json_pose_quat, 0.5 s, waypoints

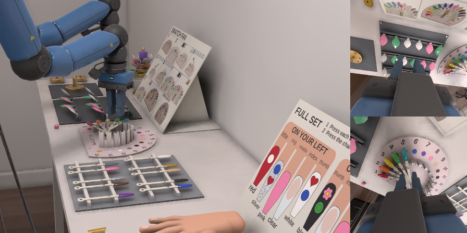R 437 82 73, 0 0 -100, 74 -67 0, 20. L 472 375 134, 1 -1 -100, 0 -100 1, 31. Base. Camera 148 -1572 594, 26 92 -31, 96 -27 1
{"right": {"position": [0.437, 0.082, 0.073], "rotation": [0.001, -0.914, -0.406, -0.001], "gripper": 0.020}, "left": {"position": [0.472, 0.375, 0.134], "rotation": [0.003, 1.000, 0.000, 0.003], "gripper": 0.031}, "base": [0.000, 0.000, 0.000]}

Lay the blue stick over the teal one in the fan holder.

{"right": {"position": [0.443, 0.000, 0.100], "rotation": [0.001, -0.943, -0.333, 0.002]}}
